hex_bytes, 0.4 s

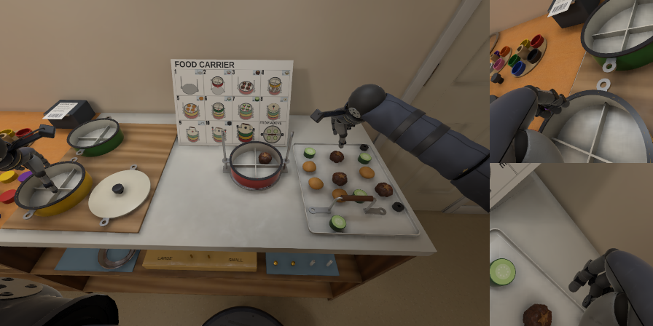R 304 433 502, 26 97 -1, 1 0 100, 31, tips 15 15 124, 15 78 125, 7 43 74, -10 40 66, -22 40 59. L -567 460 363, 0 100 0, 69 0 -72, 96, tips 15 15 121, 21 -109 122, 4 -109 124, -12 -110 120, -28 -107 100. Base. Head 12 48. Camera 1402, 0 74 67, 100 0 0

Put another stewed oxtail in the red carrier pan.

76B80F9F4810809823AD5800800800800800800800800800800800800800800800800800800800800800000800800800800800800800800800800800800800800800800800800800800
